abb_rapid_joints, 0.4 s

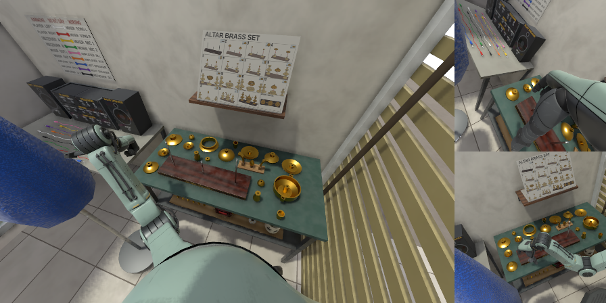R joints -33 40 103 -20 -109 21, 647 305 294, 0 0 -100, 100 0 0, 82, tips 19 -13 147, 20 125 148, 8 52 90, -13 49 80. Torso joints 652. Base. Head -12 46. Camera 108 -17 833, 67 -15 -72, -21 -98 0
MoveAbsJ [-32.7,39.6,102.8,-20.1,-108.7,20.6], vmax, fine, tool0;
g_MoveTo 82.4;
Set_thumb [19.5,-13.0,147.5];
Set_index [20.0,124.7,148.2];
Set_middle [7.7,52.3,89.9];
Set_ring [-13.3,48.8,79.6];
Set_torso [651.6];
Set_base [0.0,0.0,0.0];
Set_head [-12.3,46.4];

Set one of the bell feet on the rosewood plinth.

MoveAbsJ [-29.6,37.0,97.5,-16.8,-99.9,29.0], vmax, fine, tool0;
g_MoveTo 57.8;
Set_thumb [19.7,2.5,148.6];
Set_index [20.0,102.5,150.0];
Set_middle [7.6,51.8,90.0];
Set_ring [-13.3,48.8,79.4];
